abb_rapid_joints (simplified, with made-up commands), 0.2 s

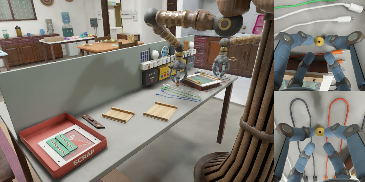R joints 66 76 -106 113 70 -81 -14, 586 -330 855, 0 0 -100, 42 91 0, 35, tips 0 -27 178, 28 1 179, 0 28 179, -28 0 179. L joints 29 97 -123 105 88 -56 -49, 627 107 855, 0 0 -100, 55 84 0, 41, tips 0 30 179, 30 0 179, 0 -30 179, -30 0 179. Torso joints 361. Base. Camera -589 1009 1397, 85 -36 -39, -40 -91 -3
T_ROB_R: MoveAbsJ [65.6,76.0,-106.4,112.7,70.2,-80.8,-14.4], v10, fine, tool0;
T_ROB_R: g_MoveTo 35.2;
T_ROB_R: Set_thumb [0.0,-27.3,178.5];
T_ROB_R: Set_index [27.6,0.5,179.0];
T_ROB_R: Set_middle [-0.2,27.5,178.7];
T_ROB_R: Set_ring [-27.8,-0.2,178.7];
T_ROB_L: MoveAbsJ [28.9,96.8,-123.0,104.6,88.2,-56.3,-49.0], v10, fine, tool0;
T_ROB_L: g_MoveTo 40.7;
T_ROB_L: Set_thumb [0.0,29.8,178.7];
T_ROB_L: Set_index [30.0,-0.1,178.7];
T_ROB_L: Set_middle [-0.2,-30.5,178.5];
T_ROB_L: Set_ring [-30.1,0.0,179.0];
Set_torso [361.2];
Set_base [0.0,0.0,0.0];

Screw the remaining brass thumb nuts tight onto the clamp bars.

T_ROB_R: MoveAbsJ [65.5,74.8,-107.6,111.7,68.8,-79.9,-14.6], v100, fine, tool0;
T_ROB_R: g_MoveTo 35.4;
T_ROB_R: Set_thumb [0.0,-26.8,178.0];
T_ROB_R: Set_index [27.0,0.3,178.3];
T_ROB_R: Set_middle [0.0,28.0,178.4];
T_ROB_R: Set_ring [-27.5,-0.9,178.8];
T_ROB_L: MoveAbsJ [28.3,95.0,-123.8,103.3,86.8,-55.9,-48.8], v100, fine, tool0;
T_ROB_L: Set_thumb [0.0,29.5,178.5];
T_ROB_L: Set_index [30.4,0.0,178.9];
T_ROB_L: Set_middle [-0.9,-30.1,178.4];
T_ROB_L: Set_ring [-30.5,-0.1,179.2];
